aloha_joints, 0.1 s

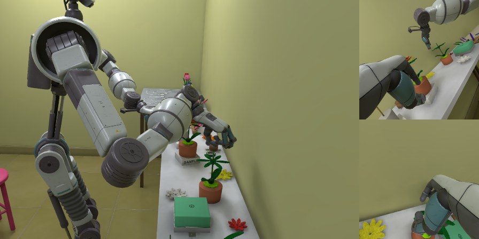R joints 31 52 -33 127 9 -105 98, 583 -354 197, 24 -2 -97, 52 -84 14, 19, tips 24 30 133, 25 85 135, 9 55 91. L joints 67 63 -104 132 -35 -26 92, 442 40 133, 34 -43 -84, -52 66 -54, 16, tips 21 -33 153, 23 -83 155, 9 -54 93. Torso joints 556. Camera 31 -1377 692, 32 89 -31, 95 -32 4
[1.161, 1.094, -1.808, 2.310, -0.616, -0.448, 1.607, 0.13, 0.021, -0.033, 0.153, 0.023, -0.083, 0.155, 0.009, -0.054, 0.093, 0.541, 0.907, -0.572, 2.220, 0.164, -1.839, 1.715, 0.16, 0.024, 0.030, 0.133, 0.025, 0.085, 0.135, 0.009, 0.055, 0.091, 0.556]

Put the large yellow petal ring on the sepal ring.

[1.161, 1.094, -1.808, 2.310, -0.616, -0.448, 1.608, 0.13, 0.021, -0.033, 0.153, 0.023, -0.083, 0.155, 0.009, -0.055, 0.093, 0.545, 0.820, -0.644, 2.151, 0.026, -1.773, 1.778, 0.13, 0.024, 0.033, 0.133, 0.026, 0.081, 0.135, 0.009, 0.055, 0.093, 0.556]
